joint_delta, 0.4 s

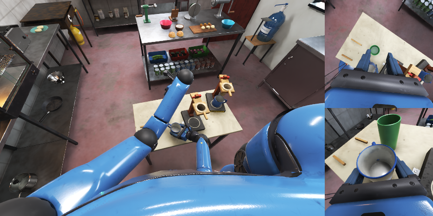R joints 26 -13 80 -111 58 -100, 442 -194 67, 67 55 -49, 64 -77 1, 81. L joints -47 43 72 -24 -104 -119, 564 -169 355, 39 16 -90, 38 -92 0, 46. Torso joints 830. Base. Camera 98 -16 943, 53 -12 -84, -22 -97 0

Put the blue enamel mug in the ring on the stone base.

R423448531582270547490 B500500500
